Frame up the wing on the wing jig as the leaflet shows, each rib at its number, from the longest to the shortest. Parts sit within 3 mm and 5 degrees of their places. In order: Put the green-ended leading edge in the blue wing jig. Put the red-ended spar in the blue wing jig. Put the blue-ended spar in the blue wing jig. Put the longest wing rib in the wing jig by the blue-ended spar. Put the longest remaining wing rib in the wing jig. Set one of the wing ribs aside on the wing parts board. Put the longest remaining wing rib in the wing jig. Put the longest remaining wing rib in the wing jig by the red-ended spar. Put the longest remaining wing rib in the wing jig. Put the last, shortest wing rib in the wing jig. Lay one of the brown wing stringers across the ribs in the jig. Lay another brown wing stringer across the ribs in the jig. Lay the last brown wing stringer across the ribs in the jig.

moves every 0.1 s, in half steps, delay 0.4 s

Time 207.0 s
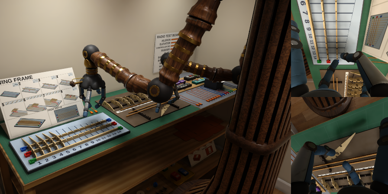C524 R537661610504600509407500537034t500469666i643500660m500523659r357500660e636601581 L436644552500600500400500505016t500517679i646500657m500482679r355500659e519594494

hold
Rt500501500
hold
hold
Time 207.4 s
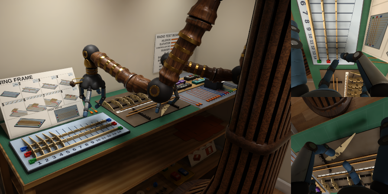C524 R537661609504600509407500537038t500470663i645500658m500528663r355500658e636601581 L436644552500600500400500505016t500517679i646500657m500482679r355500659e519594494

R498508492500494500500t500501499m500498499
R494518483500488500500t500505497i497500503m500493496r503500503
R493524479500486500500t500502499i501500500m500498499r499500500
R494524481500488502500t500505497i496500504m500493496r504500504
R497526488500492502500t500499502i501500499m500502503r499500499
R501528496t500501500i499500500m500498500r501500500
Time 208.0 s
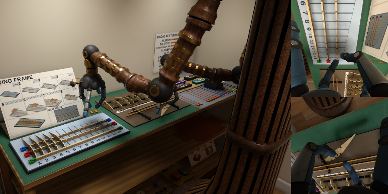C524 R536664608504600509406500533034t500472662i645500658m500526662r355500658e636601581 L436644552500600500400500505016t500517679i646500657m500482679r355500659e519594494

R504528499500500500500t500498502i503500497m500504503r497500497
R502524500i504500496r496500496
R502518500i503500497r497500497
R502514500i503500497r497500497
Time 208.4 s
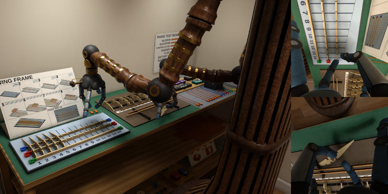C524 R535670605503600509404500527029t500475662i643500660m500524662r357500660e636601581 L436644552500600500400500505016t500517679i646500657m500482679r355500659e519594494

R502508500
R502506500r497500497
Ri505500495
R504504499i506500495r495500496
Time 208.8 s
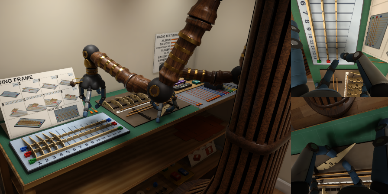C524 R535674605503600509404500528033t500474662i641500662m500526663r359500662e636601581 L436644552500600500400500505016t500517679i646500657m500482679r355500659e519594494

Ri506500494r494500495
Ri506500494
Ri505500495r495500495
Ri505500494r499500498
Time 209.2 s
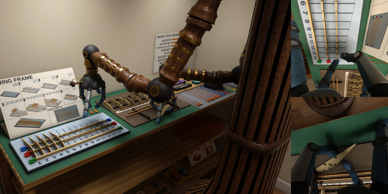C524 R535675605503600509404500528033t500474663i642500661m500526663r359500662e636601581 L436644552500600500400500505016t500517679i646500657m500482679r355500659e519594494

Rt500502500i504500496m500497500r500500499
Rt500505500i502500498m500495500r500500501
hold
Rt500505500m500495500
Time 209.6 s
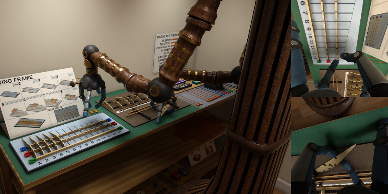C524 R535675605502600508404500528033t500474663i644500659m500526663r354500657e636601581 L436644552500600500400500505016t500517679i646500657m500482679r355500659e519594494

Rt500505500m500495500
Rt500505500i502500498m500495500
Rt500505500m500495500
Rt500501499m500498499
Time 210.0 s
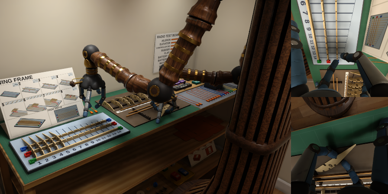C524 R535675605503600509404500528023t500479663i644500659m500521663r354500657e636601581 L436644552500600500400500505016t500517679i646500657m500482679r355500659e519594494

Rt500502497i499500501m500495496r505500505
Rt500503497i495500504r508500506
Rt500504498i492500506m500494496r508500506
Ri491500507r508500506
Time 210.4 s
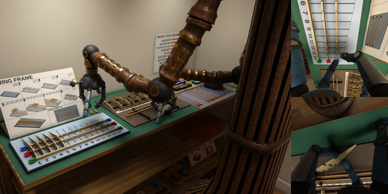C524 R535675605502600509404500528017t500482664i644500660m500519664r354500657e636601581 L436644552500600500400500505016t500517679i646500657m500482679r355500659e519594494

Ri492500506r508500506
hold
Ri494500505r508500506
hold
